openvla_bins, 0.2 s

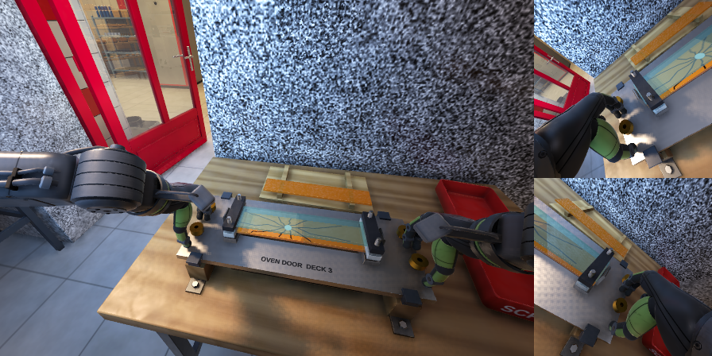R 274 148 387, 0 80 60, 18 -59 79, 58, tips 15 10 124, 24 83 125, 6 83 125, -10 41 63, -22 40 57. L -149 103 450, 0 81 59, -19 58 -80, 58, tips 15 -10 124, 24 -83 126, 6 -83 125, -10 -41 63, -22 -40 57. Base. Camera 430, 0 -80 -59

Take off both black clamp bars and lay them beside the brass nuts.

128 128 128 128 128 128 153 128 128 128 128 128 128 128 128 128 128 128 129 128 128 128 128 128 128 128 128 128 154 128 128 128 128 128 128 128 128 128 128 128 129 128 128 128 128 128 128
